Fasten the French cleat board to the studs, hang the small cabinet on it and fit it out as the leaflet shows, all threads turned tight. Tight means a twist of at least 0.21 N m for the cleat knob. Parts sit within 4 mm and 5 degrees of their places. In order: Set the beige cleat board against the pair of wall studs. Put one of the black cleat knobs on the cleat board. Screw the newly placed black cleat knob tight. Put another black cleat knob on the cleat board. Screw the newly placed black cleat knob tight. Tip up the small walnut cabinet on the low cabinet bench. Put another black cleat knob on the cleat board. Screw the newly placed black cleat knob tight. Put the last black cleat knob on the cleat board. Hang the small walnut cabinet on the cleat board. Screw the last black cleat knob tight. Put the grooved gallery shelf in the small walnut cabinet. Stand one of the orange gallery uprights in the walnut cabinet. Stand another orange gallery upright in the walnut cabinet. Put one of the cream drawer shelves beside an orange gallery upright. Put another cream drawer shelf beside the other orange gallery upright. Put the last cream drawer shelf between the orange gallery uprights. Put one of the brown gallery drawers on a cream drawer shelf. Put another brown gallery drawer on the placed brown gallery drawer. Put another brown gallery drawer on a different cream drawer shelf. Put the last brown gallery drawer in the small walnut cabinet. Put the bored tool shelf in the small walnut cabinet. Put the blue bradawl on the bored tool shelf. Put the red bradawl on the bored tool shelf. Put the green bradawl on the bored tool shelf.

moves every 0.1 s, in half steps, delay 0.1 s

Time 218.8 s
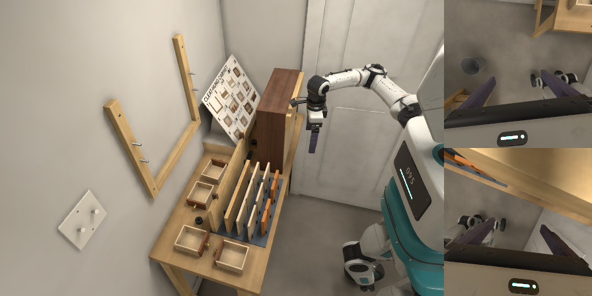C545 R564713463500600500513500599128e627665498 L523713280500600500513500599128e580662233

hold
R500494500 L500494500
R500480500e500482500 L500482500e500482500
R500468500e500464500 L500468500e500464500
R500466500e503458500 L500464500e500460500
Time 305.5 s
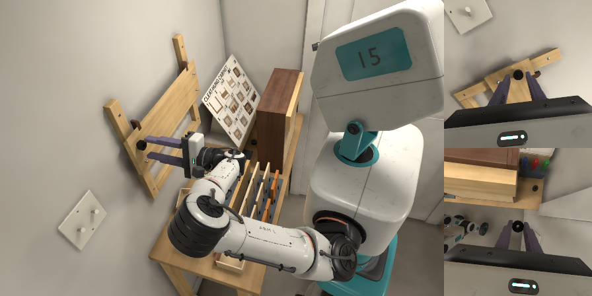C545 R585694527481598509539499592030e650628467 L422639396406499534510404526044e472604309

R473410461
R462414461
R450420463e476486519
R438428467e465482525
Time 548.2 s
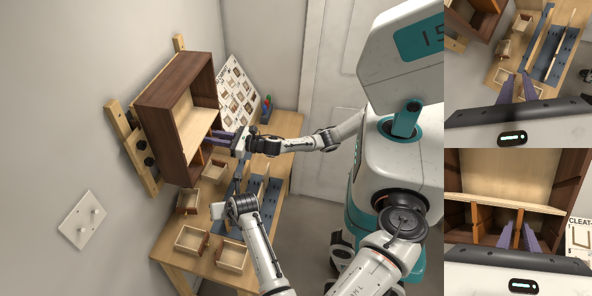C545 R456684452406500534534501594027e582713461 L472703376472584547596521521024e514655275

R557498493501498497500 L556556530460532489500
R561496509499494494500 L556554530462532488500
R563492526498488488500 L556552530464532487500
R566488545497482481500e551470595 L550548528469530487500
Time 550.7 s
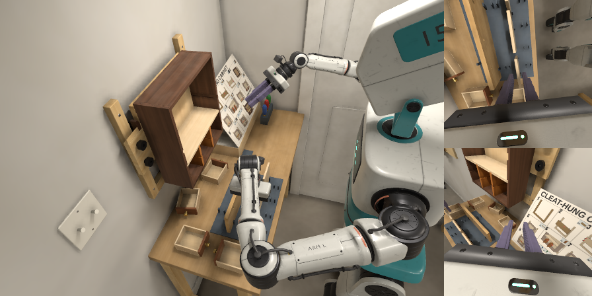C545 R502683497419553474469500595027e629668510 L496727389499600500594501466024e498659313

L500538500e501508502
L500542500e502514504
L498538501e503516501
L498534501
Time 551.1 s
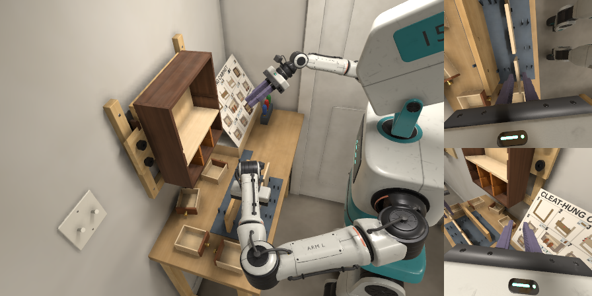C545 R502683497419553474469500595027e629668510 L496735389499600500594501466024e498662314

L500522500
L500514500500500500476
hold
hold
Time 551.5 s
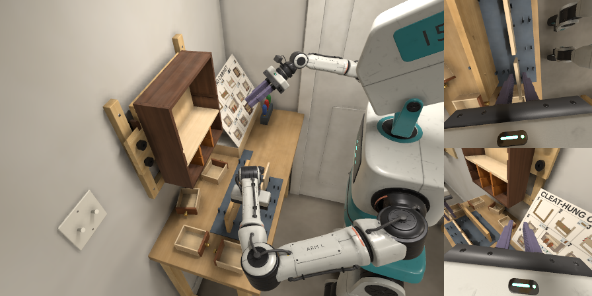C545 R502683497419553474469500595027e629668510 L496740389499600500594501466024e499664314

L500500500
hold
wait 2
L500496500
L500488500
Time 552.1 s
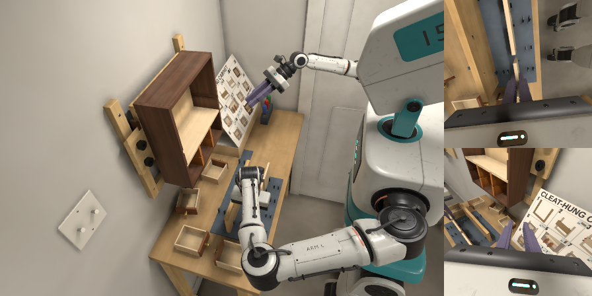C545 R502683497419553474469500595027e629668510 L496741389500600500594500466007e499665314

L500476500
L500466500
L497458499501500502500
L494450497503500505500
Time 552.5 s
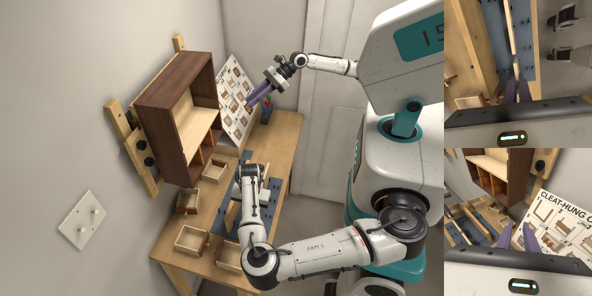C545 R502683497419553474469500595027e629668510 L496736389499600500594501466007e499663314

L486444491505500513500
L477440485507500521500
L467438479511500530500
L457440477514500540500
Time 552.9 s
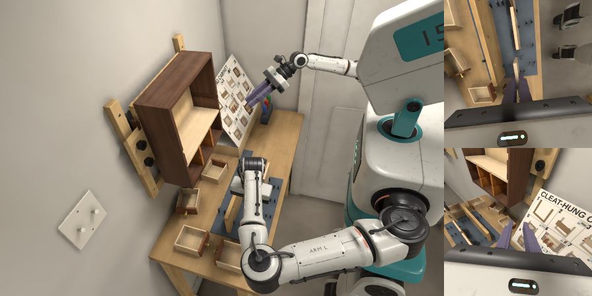C545 R502683497419553474469500595027e629668510 L493725387489599504593511466007e499657309

L449448479516500544500
L445458481516500544500
L443472489516500544500e515496459
L445482499515500546500e510506472
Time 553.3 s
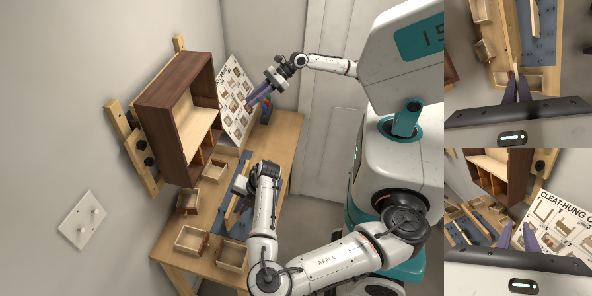C545 R502683497419553474469500595027e629668510 L482713382459590515585543469007e501653298

L451488510515500546500e506520486
L456490520517500545500e503530501
L466484531517500545500e497532515
L477478539517500545500e492534529
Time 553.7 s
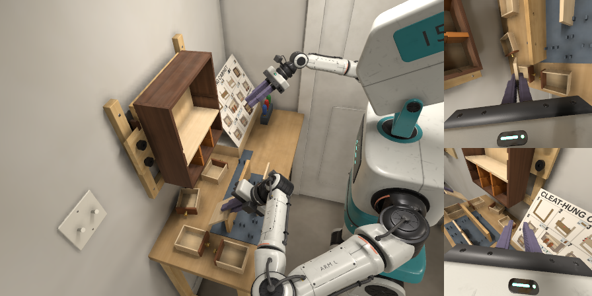C545 R502683497419553474469500595027e629668510 L471710384432569524565572476007e503657294

L487464545517500545500e490532541
L496452549518500547500e488530551
L506438551518500547500
L512428550517500545500
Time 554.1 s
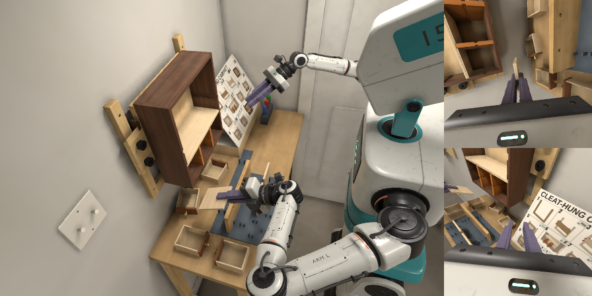C545 R502683497419553474469500595027e629668510 L468703393413539531536592487007e501664303

L514428545514500540500
L511436539511500535500
L504452529508500525500
L498470519506500515500e497494524
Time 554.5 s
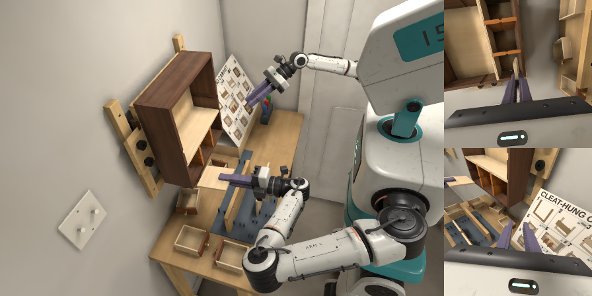C545 R502683497419553474469500595027e629668510 L471688403406507534507600497007e499667316

L494484510
L494494505
hold
hold
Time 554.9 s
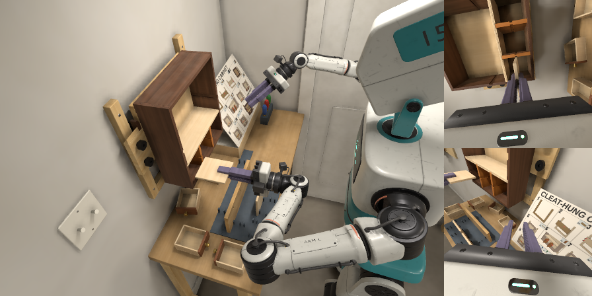C545 R502683497419553474469500595027e629668510 L470684406406500534500600500007e499666319

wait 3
L496500500
L490500503
L488500504
L489500506500502500500
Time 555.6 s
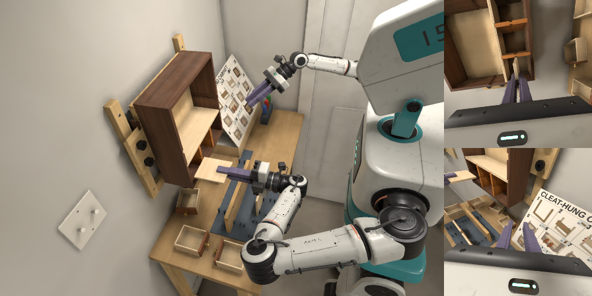C545 R502683497419553474469500595027e629668510 L469684406406500534500600500007e499666319

L489500506
L487500505
L487500505
L488500504
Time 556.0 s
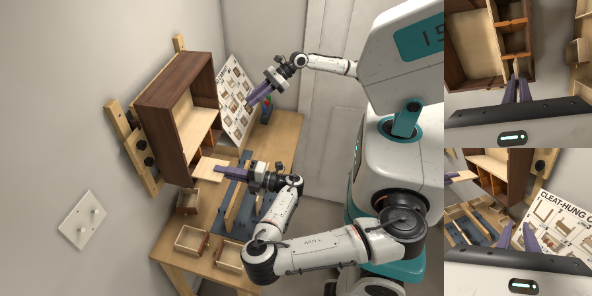C545 R502683497419553474469500595027e629668510 L466684408406500535500600500007e499666318

L487500505
L481500507
L472500510
L464500514e497488504
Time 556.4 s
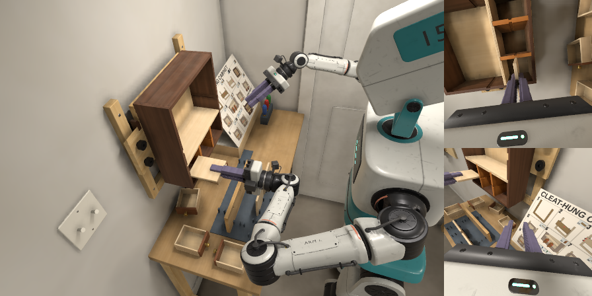C545 R502683497419553474469500595027e629668510 L463684409406500535500600500007e499666318

L458500515
L455500517501500502500
L455500517
L455500517
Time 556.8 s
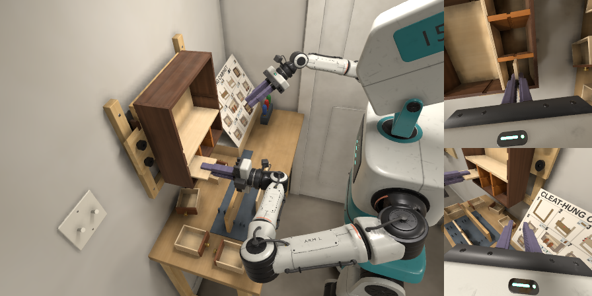C545 R502683497419553474469500595027e629668510 L454684412406500535500600500007e498664319

L456500516
L462500513
L470500511e498492510
L477500507
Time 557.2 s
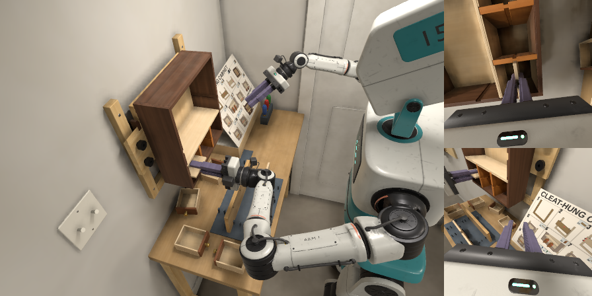C545 R502683497419553474469500595027e629668510 L445684415406499535499600500007e498664321

L483500507
L487500505
L492500502
hold
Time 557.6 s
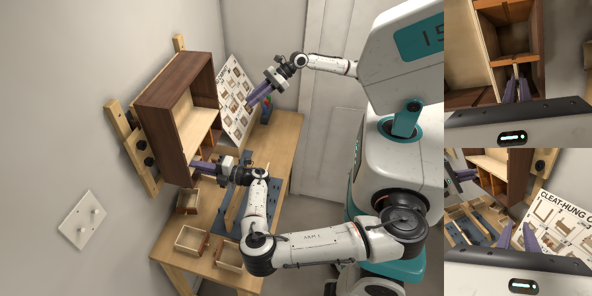C545 R502683497419553474469500595027e629668510 L441684417406500535500600500007e498663322

hold
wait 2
R497506490504498495496 L496500500500500500517
R496510475508496489500
R495518455514492484500
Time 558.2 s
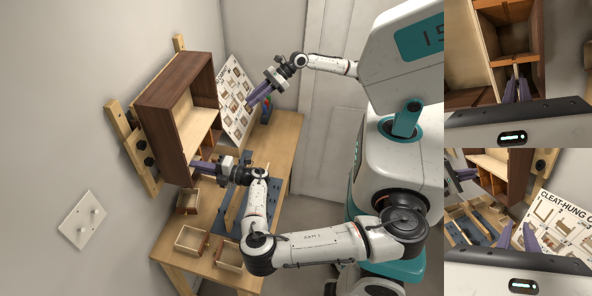C545 R502683497419553474469500595027e628668510 L441684417406500534500600500007e498663322

R497528438522488477500 L498500501
R502538422528484472500
R507544413531480468500
R511552413533476467500 L505500497
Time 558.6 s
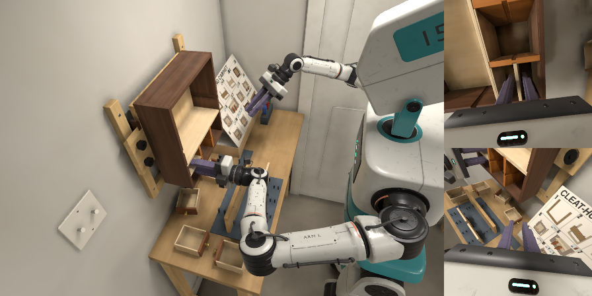C545 R501689483432570477460491591023e616671510 L440684417406499534499600500024e498663322

R515556416532472470500 L513502495
R520558417530470471500 L527500491
R523560423527468470500 L537500485
R526560428526466471500 L543500482502500499500
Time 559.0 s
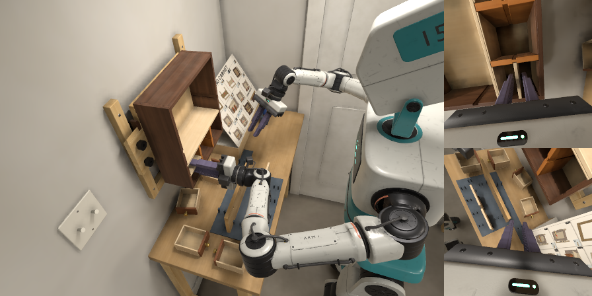C545 R505701465454588485440482578023e596673506 L443684416406500535500600500024e498663321

R528562432523464470500 L544502481504502495500e501500484
R527564439520464469500 L539500480509504491500e501498477
R526562446517464468500 L529500478517506485500e504502464
R524556456515468472500e448500464 L518502479525510478500e506500452
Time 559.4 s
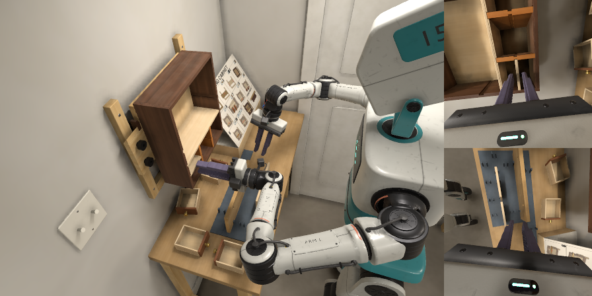C545 R510715450478597493418486556023e580675498 L453684412407502536503600504024e498664317

R520548465512472476500e458486475 L511498478530512471500
R513534477509480482500e471486483 L508496476533510467500
R509520486503488489500 L506494472533510465500
R504510495502494495500 L505494470533510465500
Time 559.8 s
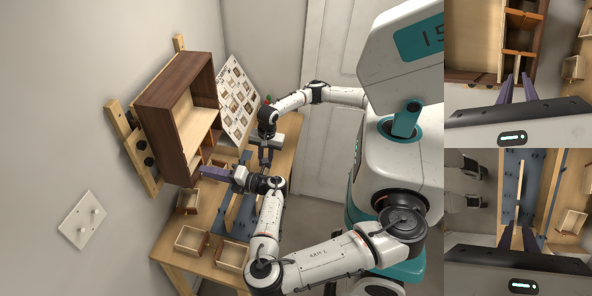C545 R514725442497600500407498536023e571674492 L456684407411512544524594524024e500663305

R502504499 L505494466533508463500
L507494461532506461500
L507494456529506460500
L504494451526504459500
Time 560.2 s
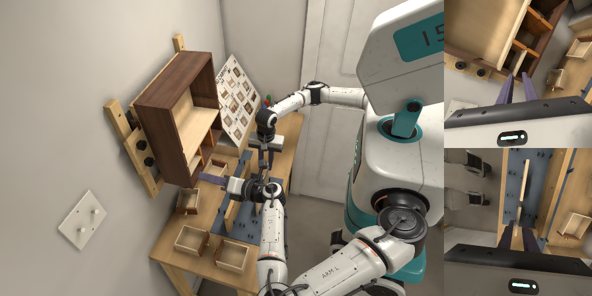C545 R515726441500600500406500534023e570674491 L457683399419524554551575543024e506661288

L502492447526504459500
L499494442525504458500
L498496436523504457500
L495498433516502458500
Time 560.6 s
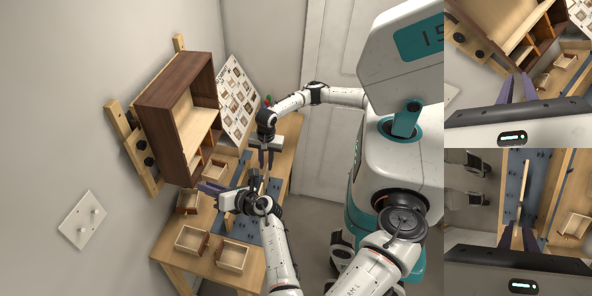C545 R515726441500600500406500534023e570674491 L458682388430536562571546553024e517656272

L491502435514504461500
L487506437512504462500
L485508436508504464500
L488508446507504469500
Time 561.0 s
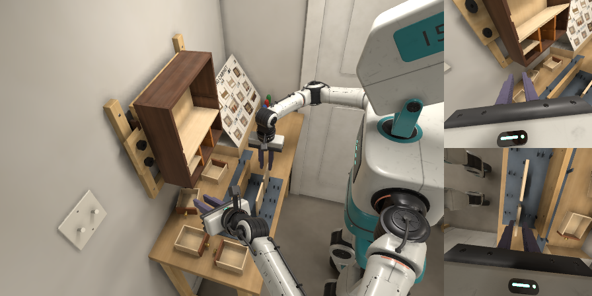C545 R515726441500600500406500534023e570674491 L456682373444547568582516555024e529651261

L492508463505504479500
L495506482503504487500
L499502494
hold
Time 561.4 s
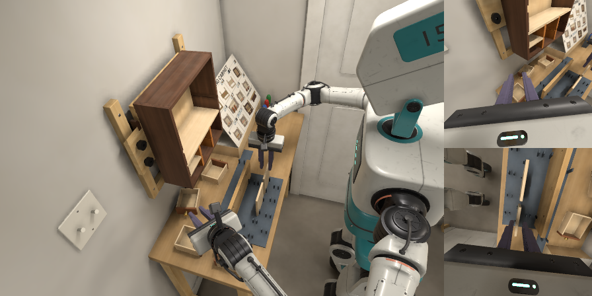C545 R515726441500600500406500534023e570674491 L453683364454552572585500553024e532650258

hold
hold
hold
R500504500
R500512500
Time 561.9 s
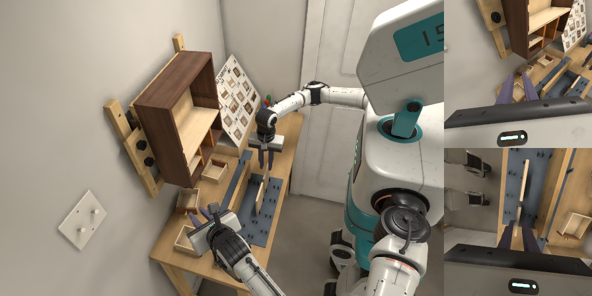C545 R515726441500600500406500534023e570674491 L453683364455553572585500553024e532650258

R500522500
R500530500
R500536500
R500540500
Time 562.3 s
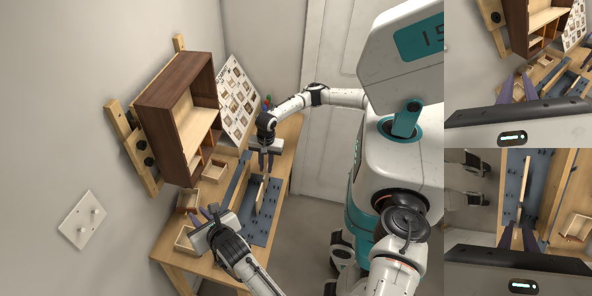C545 R515732441500600500406500534023e570676490 L454683364455553572585500553024e532650258

R501538502
R500534500
R502526499
R500514500498500501476
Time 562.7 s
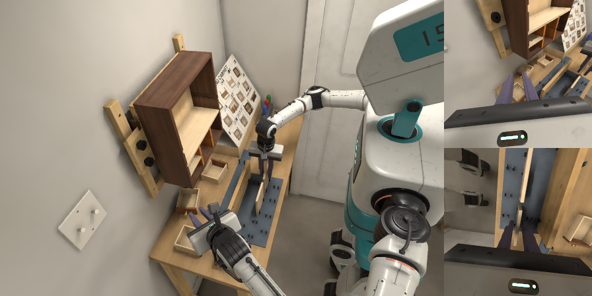C545 R515739441500600500406500534023e572679490 L454683364455553572585500553024e532650258

R500506500
hold
hold
hold
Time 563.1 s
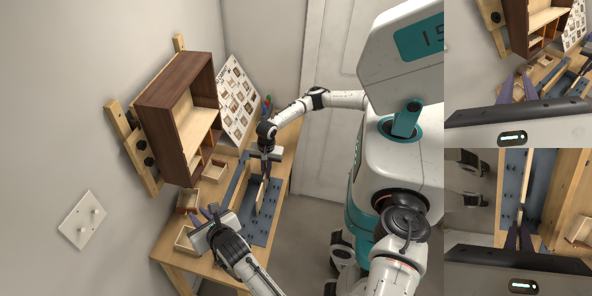C545 R515741441500600500406500534007e573680490 L454683364455553572585500553024e532650258

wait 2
R500494500
R500488500
R498476501
R498468501
R498458501501500502500
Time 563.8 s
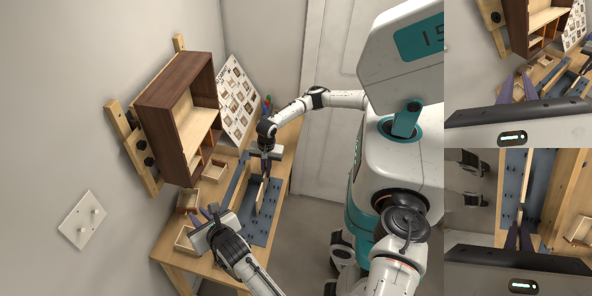C545 R515739441499600500406500534007e572679490 L454683364455553572585500553024e532650258

R495450503504500507500
R489446506505500513500
R483444511508500520500
R476440515512500532500
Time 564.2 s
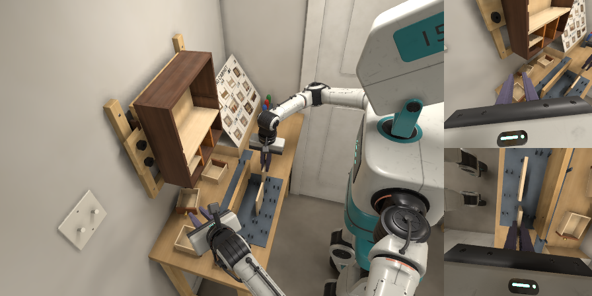C545 R514728442494600502406494534007e571675492 L453683364455553572585500553024e532650258

R470438516514500540500
R468442517516500544500
R467448515516500544500
R469454514516500544500
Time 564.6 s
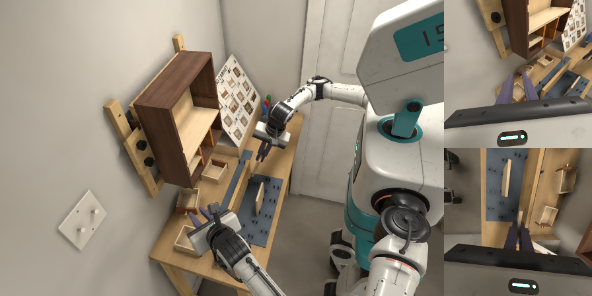C545 R508715445467593512412464532007e574671496 L454683364455553572585500553024e532650258

R471458513517500545500
R472462512517500545500
R474464511517500545500
R476466510517500545500e514506506
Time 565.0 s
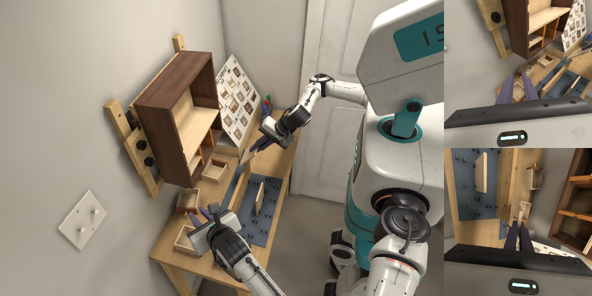C545 R501706448438575522430434525007e578671498 L454683364455553572585500553024e532650258

R478464509517500545500
R478462509517500545500
R478460509517500545500
R478454509517500545500
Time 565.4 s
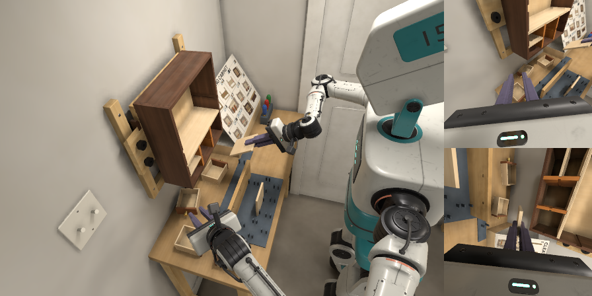C545 R496698450417546530456411516007e581673499 L454683364455553572585500553024e532650258

R479452511516500544500
R479454511514500540500
R479460511511500535500
R480470510508500525500
